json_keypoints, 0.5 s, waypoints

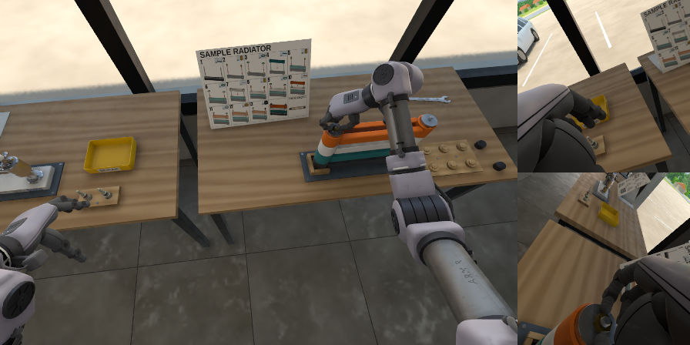R 586 -378 239, 0 -1 -100, 45 89 -1, 10, tips 15 29 108, 22 64 109, 5 44 74, -11 40 66, -27 38 60. L 450 311 336, 0 -20 -98, -100 0 0, 96, tips 15 12 123, 26 -105 124, 5 -106 125, -16 -106 122, -40 -102 103. Base. Head -17 64. Camera 219 -18 874, 42 -13 -90, -30 -96 0
{"right": {"points": [585.7, -375.9, 359.4, 579.2, -391.1, 239.6, 593.0, -364.0, 239.3], "thumb": [15.2, 28.5, 108.3], "index": [22.4, 64.1, 109.2], "middle": [5.0, 43.8, 74.1], "ring": [-11.3, 40.3, 66.1], "little": [-27.1, 37.8, 59.5]}, "left": {"points": [449.5, 334.1, 453.2, 391.7, 310.4, 335.4, 507.7, 310.6, 335.6], "thumb": [15.0, 12.0, 123.1], "index": [25.9, -105.4, 124.4], "middle": [5.0, -106.2, 125.3], "ring": [-16.1, -106.3, 121.7], "little": [-39.7, -102.0, 103.2]}, "base": [0.0, 0.0, 0.000], "head": [-0.300, 1.120]}

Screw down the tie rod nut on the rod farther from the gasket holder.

{"right": {"points": [585.1, -375.4, 360.5, 582.3, -388.3, 240.5, 589.6, -363.7, 240.4], "thumb": [15.2, 29.5, 108.6], "index": [22.1, 59.6, 109.4], "middle": [5.0, 43.8, 74.2], "ring": [-11.3, 40.3, 66.2], "little": [-27.2, 38.0, 58.7]}, "left": {"points": [449.6, 334.3, 453.4, 391.8, 310.6, 335.7, 507.8, 310.7, 335.8]}, "head": [-0.298, 1.120]}
